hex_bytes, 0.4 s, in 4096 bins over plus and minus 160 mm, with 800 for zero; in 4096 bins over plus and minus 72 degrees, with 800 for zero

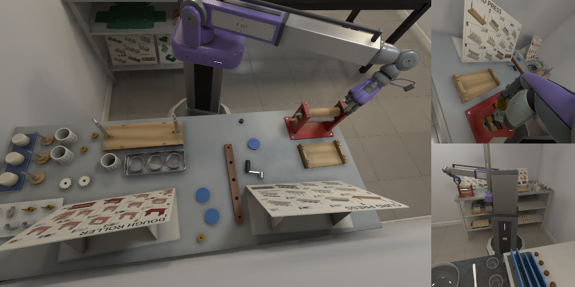R 615 668 497, 0 100 0, -81 0 -58, 18, tips 15 30 122, 23 62 123, 6 63 122, -8 29 64, -17 31 56. Base. Camera 1705, 6 90 43, 100 -7 0

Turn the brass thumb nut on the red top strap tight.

8047FF8097FF7F6515C6E7F97A281480883580D80283480B8047F8802800800800800800800
